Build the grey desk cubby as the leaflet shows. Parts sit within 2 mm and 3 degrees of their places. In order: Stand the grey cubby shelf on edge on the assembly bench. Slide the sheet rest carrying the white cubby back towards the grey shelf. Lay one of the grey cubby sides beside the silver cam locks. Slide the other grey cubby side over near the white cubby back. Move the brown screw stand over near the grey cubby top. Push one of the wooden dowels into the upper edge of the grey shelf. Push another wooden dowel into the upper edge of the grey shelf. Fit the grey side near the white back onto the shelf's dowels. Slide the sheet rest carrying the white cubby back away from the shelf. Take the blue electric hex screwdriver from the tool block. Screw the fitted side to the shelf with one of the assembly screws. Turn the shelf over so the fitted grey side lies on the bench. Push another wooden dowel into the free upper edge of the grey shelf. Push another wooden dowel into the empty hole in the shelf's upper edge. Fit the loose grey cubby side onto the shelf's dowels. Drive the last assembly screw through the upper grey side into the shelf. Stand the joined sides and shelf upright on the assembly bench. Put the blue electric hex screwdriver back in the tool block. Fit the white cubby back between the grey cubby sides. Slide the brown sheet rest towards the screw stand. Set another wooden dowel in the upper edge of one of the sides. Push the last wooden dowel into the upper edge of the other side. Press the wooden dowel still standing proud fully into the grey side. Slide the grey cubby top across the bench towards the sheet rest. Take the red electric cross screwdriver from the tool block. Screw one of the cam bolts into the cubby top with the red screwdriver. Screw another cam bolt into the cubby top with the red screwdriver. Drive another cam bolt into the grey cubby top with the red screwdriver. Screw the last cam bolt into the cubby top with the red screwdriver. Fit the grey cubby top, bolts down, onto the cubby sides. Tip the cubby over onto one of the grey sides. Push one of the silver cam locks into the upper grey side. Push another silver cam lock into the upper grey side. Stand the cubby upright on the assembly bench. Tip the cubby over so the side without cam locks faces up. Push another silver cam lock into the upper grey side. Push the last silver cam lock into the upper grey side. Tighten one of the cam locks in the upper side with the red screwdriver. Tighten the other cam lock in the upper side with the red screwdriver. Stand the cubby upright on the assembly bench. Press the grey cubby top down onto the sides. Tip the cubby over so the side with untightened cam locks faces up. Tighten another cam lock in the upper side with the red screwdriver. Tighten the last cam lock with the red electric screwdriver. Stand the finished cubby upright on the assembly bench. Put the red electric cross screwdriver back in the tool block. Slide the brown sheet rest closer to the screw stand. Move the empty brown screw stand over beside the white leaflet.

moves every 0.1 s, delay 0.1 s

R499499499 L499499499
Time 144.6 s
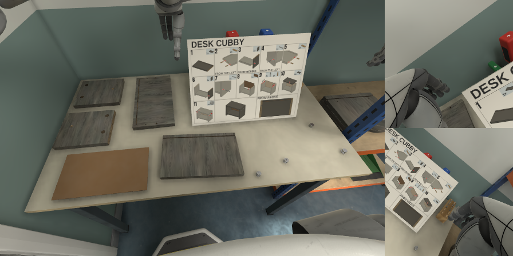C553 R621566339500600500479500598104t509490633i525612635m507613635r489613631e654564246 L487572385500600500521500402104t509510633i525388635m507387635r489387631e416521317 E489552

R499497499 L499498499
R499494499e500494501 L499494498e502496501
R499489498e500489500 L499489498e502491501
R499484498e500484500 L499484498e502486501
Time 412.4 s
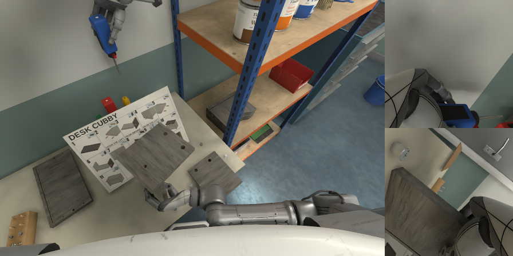C556 R464665296423500564436499423011t516534634i525561635m508561635r489560631e600634268 L430581393459584465565500424035t514478634i524427635m506427635r489427631e415518323 E495556

R507499512501504499500t504556464 Lt507441468 B491497518
R508500512501504500500t504556464 Lt507441468 B491497519
R508500513500504500500t504556464 Lt507441468 B490497520
R509499513500504500500t504556464 Lt507441468 B489497521
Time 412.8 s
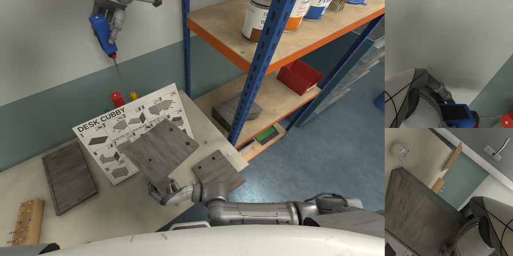C556 R467665302427500568432499427011t516534634i525561635m508561635r489560631e601634266 L430581393459584465565500424035t514478634i524427635m506427635r489427631e415518323 E495556

R509499513500505499500t504556464 Lt507441468 B489496522
R509500513501505499500t504556464m498486493 Lt507441468 B489496523
R510500513501505500500t504556464 Lt507441468 B489497524
R511500515501505500500t504556464 Lt507441468 B488497525
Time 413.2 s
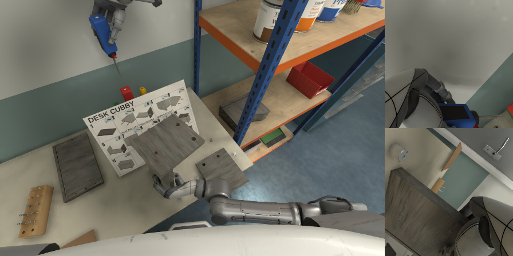C556 R470665308432501573427499432011t516534634i525561635m507561635r489560631e603634264 L430581393459584465565500424035t514478634i524427635m506427635r489427631e415518323 E495556

R511499515500505500500t504556464 Lt507441468 B487496525
R511499515500505499500t504556464 Lt507441468 B487496525
R512499514500506500500t504556464 Lt507441468 B487496525
R513499514500506500500t504556464 Lt506441468 B488496526
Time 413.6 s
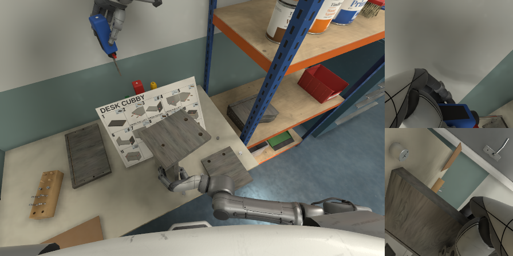C556 R475665315437501577423499437011t516534634i525561635m506561635r489560631e604634262 L430581393459584465565500424035t514478634i524427635m506427635r489427631e415518323 E495556

R513499514500505500500t504556464 Lt506441468 B487496526
R513499514501505499500t504556464 Lt506441468 B487496526
R513499514501506499500t504556464 Lt506441468 B487496526
R514499513500506500500t504556464 Lt506441468 B488496526
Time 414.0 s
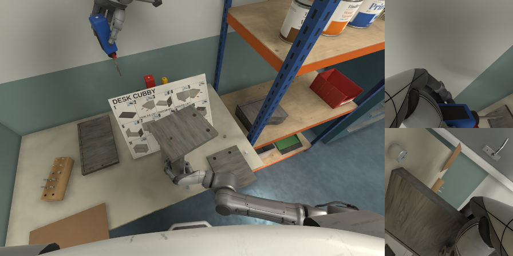C556 R481665322443501582418499443011t516534634i525561635m506561635r489560631e605634259 L430581393459584465565500424035t514478634i524427635m506427635r489427631e415518323 E495556

R514499513500505500500t504556464 Lt506441468 B488496525
R514499513500505500500t504556464e503498499 Lt506441468 B488496525
R514499513501505500500t504556464 Lt506441468 B488496525
R513499512501505499500t504556464 Lt506441468 B488496524
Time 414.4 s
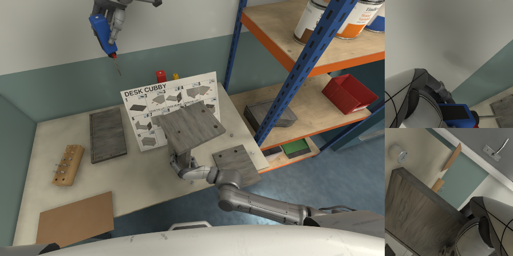C556 R487665328449501586414499449011t516534634i525561635m506561635r489560631e606634256 L430581393459584465565500424035t514478634i524427635m506427635r489427631e415518323 E495556

R513499511500505499500t504556464 Lt506441468 B488496524
R513499510500505500500t504556464 Lt506441468 B488497523
R513499509500505500500t504556464 Lt506441468 B489497522
R512499509500505499500t504556464 Lt506441468 B490497521
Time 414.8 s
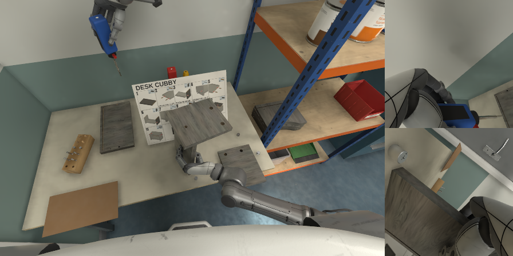C556 R493665334455501589411499455011t516534634i525561635m506561635r489560631e607634254 L430581393459584465565500424035t514478634i524427635m506427635r489427631e415518323 E495556

R511499508500504499500t504556464 Lt506441468 B490496520
R512500508501504500500t504556464 Lt506441469m500519493 B490497519
R512500507501504500500t504556464 Lt506441469 B491497518
R511499506500503499500t504556464 Lt505441468 B492498517
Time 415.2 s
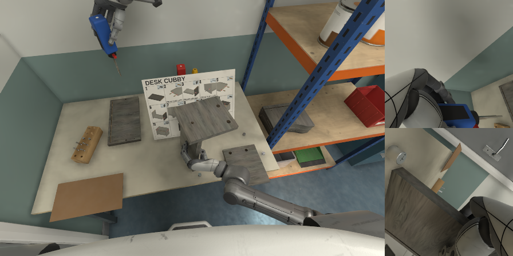C556 R498665338461501592408499461011t516534634i525561635m506561635r489560631e607634251 L430581393459584465565500424035t514478634i524427635m506427635r489427631e415518323 E495556

R509499505500503499500t504556464 Lt505441468 B493498515
R508499505500503500500t504556464 Lt505441468 B493498514
R507499504500503500500t504556464 Lt505441468 B494498513
R507499504t504556464 Lt505441468 B494498511
